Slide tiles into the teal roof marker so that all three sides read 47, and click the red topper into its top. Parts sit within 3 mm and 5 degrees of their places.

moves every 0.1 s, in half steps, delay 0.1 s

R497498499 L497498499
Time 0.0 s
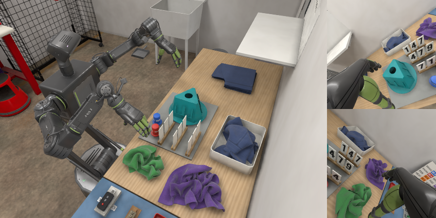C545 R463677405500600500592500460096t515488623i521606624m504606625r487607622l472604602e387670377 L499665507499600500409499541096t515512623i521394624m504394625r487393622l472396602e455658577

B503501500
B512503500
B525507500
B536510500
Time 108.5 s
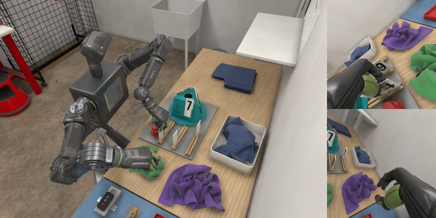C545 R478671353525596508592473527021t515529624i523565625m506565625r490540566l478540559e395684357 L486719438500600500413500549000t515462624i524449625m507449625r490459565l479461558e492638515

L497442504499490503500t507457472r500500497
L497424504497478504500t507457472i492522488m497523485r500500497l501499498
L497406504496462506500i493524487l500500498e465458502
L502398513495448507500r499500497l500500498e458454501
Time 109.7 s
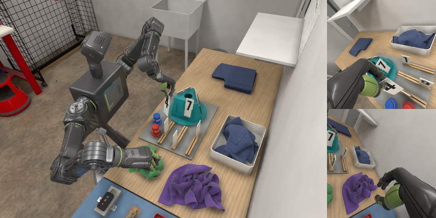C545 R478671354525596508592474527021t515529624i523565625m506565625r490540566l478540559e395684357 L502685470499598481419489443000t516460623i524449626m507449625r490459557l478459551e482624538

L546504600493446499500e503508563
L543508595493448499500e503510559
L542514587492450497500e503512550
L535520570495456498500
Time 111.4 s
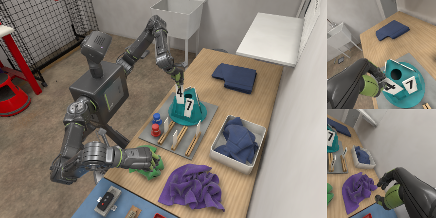C545 R478671353525596508592474527021t515529624i523565625m506565625r490540566l478540559e395684357 L514694494510598482454489412000t516460623i524449626m507449625r490458556l478458551e485629553

L496510502
L492510502
L491510505
L500512500502502508500
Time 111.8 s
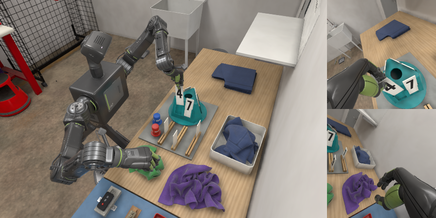C545 R478671353525596508592473527021t515529624i523565625m506565625r490540566l478540559e395684357 L513696494511598483454490412000t516460623i524449626m507449625r490458556l478458551e485629552

L512512494505504515500
L512508494
hold
L498498501500500500500
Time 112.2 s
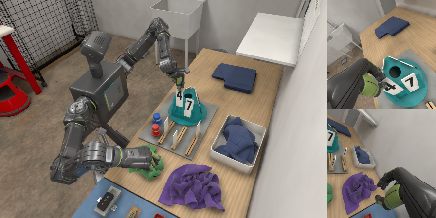C545 R478671353525596507593474527021t515529624i523565625m506565625r490540566l478540559e395684357 L515699493503599485453489412000t516460623i524449626m507449625r490458556l478458551e488631550

L497496504
L499498503
L503502501502502504500
L507508496504502507500
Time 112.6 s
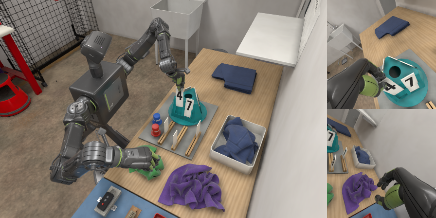C545 R478671354525596507592473527021t515529624i523565625m506565625r490540566l478540559e395684357 L515699492503599485453489412000t516460623i524449626m507449625r490458556l478458551e488631549

L512518492504502512500
L512526489503502514500
L508532489502504513500t506458473i493525486r500499500
L500536491e512512480
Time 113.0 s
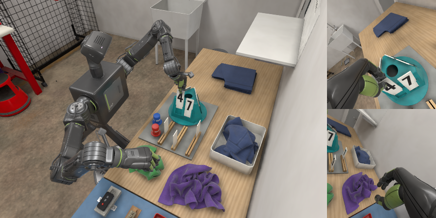C545 R478671353525596508593474527021t515529624i523565625m506565625r490540566l478540559e395684357 L517703490494599488453487413000t516460623i524449626m507449625r490458556l478458551e492634545

L497530495499500503500e506506486
L496522497t504467483i495519490m497518489
L497512499t501488496i498507498m499507497
L498506501t500501500i500499500m500499500
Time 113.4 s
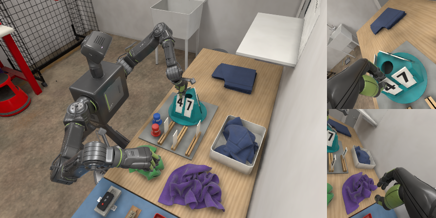C545 R478671353525596507592473527021t515529624i523565625m506565625r490540566l478540559e395684357 L517709489492599488453486413000t515461623i523448626m507449625r490457556l478458551e493636543

Lt500503500i500497500m500497500
Lt500504499i500495499m500495499
Lt500508500i501489499m500489499r500502503l500502504
Li500491500m499491500r500503504l500501503
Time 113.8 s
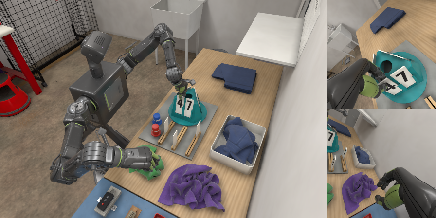C545 R478671353525596507592473527021t515529624i523565625m506565625r490540566l478540559e395684357 L517710488492599488453486413005t515464623i523445625m507445625r490457556l478458551e493636543

Lt500503501i500495500m499495500r500501505l501502506
L500496504r500500503
L501482506500502500500r500500502l500500503
L498466505t500499500r500500502l500500502
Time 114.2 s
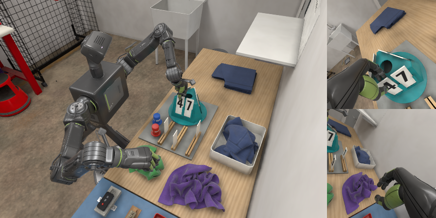C545 R478671353525596508592473527021t515529624i523565625m506565625r490540566l478540559e395684357 L517710489492599488453486413017t515469624i524438625m506438625r490459561l478460557e493635543

L488456495501504497500r500500502l500500502
L473454482503508496500r500500502
L450468458504512498500r500500502
L430486437504514498500t500506500i500494500m500493500r500500502l501500501
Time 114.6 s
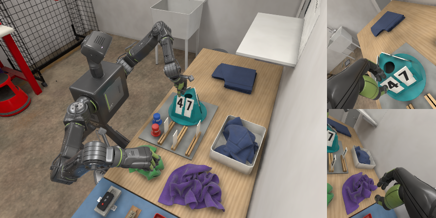C545 R478671354525596507592474527021t515529624i523565625m506565625r490540566l478540559e395684357 L513701486493599490448487415016t515469624i524438625m506438625r490459564l478460559e489631540

L421498428505514497500t500518500i500482500m500482500r500500502e478478421
L420504426504516496500t500522500i500478500m500478500l501501501
L422516430504516496500i500483500
L424534433504516496500
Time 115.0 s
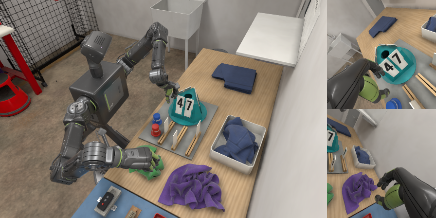C545 R478671353525596508592474527021t515529624i523565625m506565625r490540566l478540559e395684357 L497701470495600494439492421052t515486625i524420625m506419625r490459566l479461560e485628522

L434554439504516496500
L443570448503516496500e496534417
L452578459503516496500e518560426
L461576466503514496500e533580436
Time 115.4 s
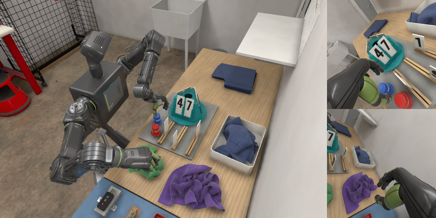C545 R478671353525596507592473527021t515529624i523565625m506565625r490540566l478540559e395684357 L484714458498600499430498429062t515492624i524415625m506415625r490460566l479461560e484635505

L472558476501508497500e529574452
L481536485499504498500e520556468
L488516495499504498500e510530484
L495504503500502500500
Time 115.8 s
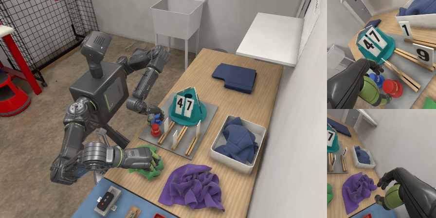C545 R478671353525596507592474527021t515529624i523565625m506565625r490540566l478540559e395684357 L479725452500600500426500433062t515492624i524415625m506415625r490460566l479461560e489647497

hold
hold
L501510502
L502522499t500494500i500505500m500505500e511528490
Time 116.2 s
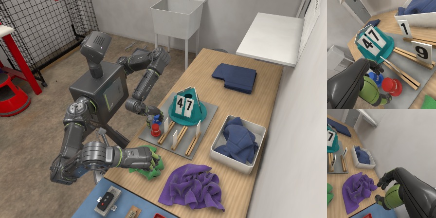C545 R478671354525596507592473527021t515529624i523565625m506565625r490540566l478540559e395684357 L478725453500600500425500434062t515492624i524415625m506415625r490460566l479461560e489648497

L500534500e519546488
L501538502i500505500m500505500e522554491
L499534503t500496500i500505500m500505500e516546492
L499526503t500496500i500505500m500505500e510534493
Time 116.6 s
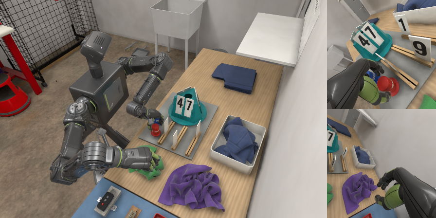C545 R478671353525596508592473527021t515529624i523565625m506565625r490540566l478540559e395684357 L479733452499600500425500434051t515486624i524420625m506420625r490460566l479461560e493658496

L499514503t500496500i500505500m500505500e504518494
Lt500496500i500505500m500504500e501506497
Lt500496500i500505500m500504500
Lt500496500i500505500m500504500
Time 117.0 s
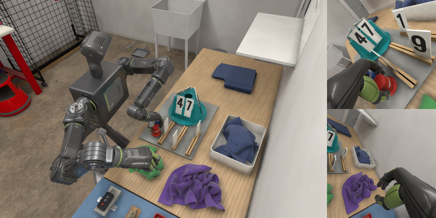C545 R478671353525596507592473527021t515529624i523565625m506565625r490540566l478540559e395684357 L479736452500600500425500434041t515482624i524426625m506426625r490460566l479461560e494660495

Lt500496500i500505500m500504500
Lt500501500i500505500m500499500
L499496503t500496499i500501499m500501499
L499482503t500490498i500503499m500504499r500500498l500500498e506508504
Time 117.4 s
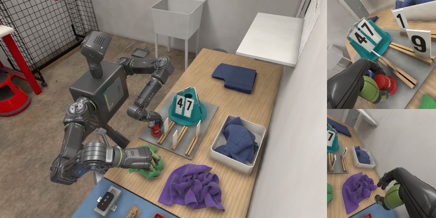C545 R478671353525596507592474527021t515529624i523565625m506565625r490540566l478540559e395684357 L479736452500600500425500434038t515482625i524430626m506427625r490460566l479461560e494660495

L499464503t501485498i499504499m500506499r500500497l501500497e509508509
L498448505t501490498i499504499m500504499e506496512
L498438505t501490498i499505499m500506498r500500497l501500497e499480512
L499434503i499506499r500500497e489460510
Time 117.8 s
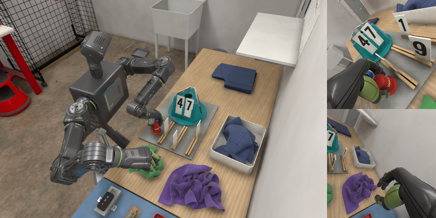C545 R478671353525596507592474527021t515529624i523565625m506565625r490540566l478540559e395684357 L479728452500600500425500434036t515479624i524429625m506427625r490460563l479461557e495659498

L499434503t501489498l500500497e482452509
L497434504t501487498i499506499r500500497e485458510
L497434504m500507499l500500498e486462512
L503434505t501486497i499507498m500507498r500499497l500499498e482456513
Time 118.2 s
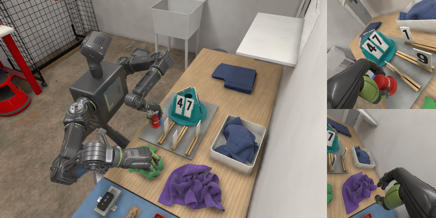C545 R478671353525596508592473527021t515529624i523565625m506565625r490540566l478540559e395684357 L478714452500600500425500434035t515479624i523430625m506428625r490460560l479461554e492649501

L507434510500502500500e478444522
L528436529500512500500l500499498e479430551
L551442548500524500500r500499498l500499499e479424582
L567444562499530498500l500499499e478430603
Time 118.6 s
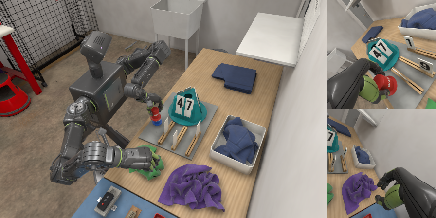C545 R478671353525596508592473527021t515529624i523565625m506565625r490540566l478540559e395684357 L485699457500600500420500441035t515479624i523430625m506428625r490459557l479460552e488635512

L575446568501532497500e476440608
L578452570502534499500r499498499l500499499e486462610
L579460572502534499500e505494612
L582472573502532499500e518520612
